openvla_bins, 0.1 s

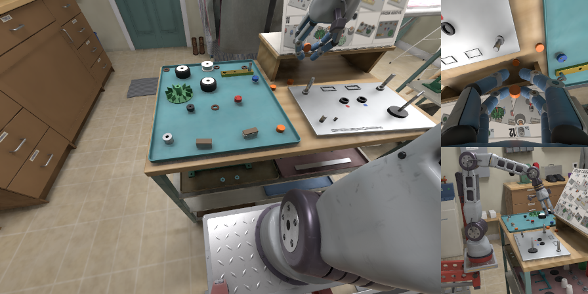R 260 -287 436, 7 28 96, -99 -12 11, 16, tips 18 -16 147, 18 16 146, -18 17 147, -18 -16 147. Base. Camera 317, 0 -58 -81

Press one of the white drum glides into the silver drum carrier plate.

124 128 128 125 131 103 32 128 128 128 128 128 128 128 128 128 128 128 128 128 128 128
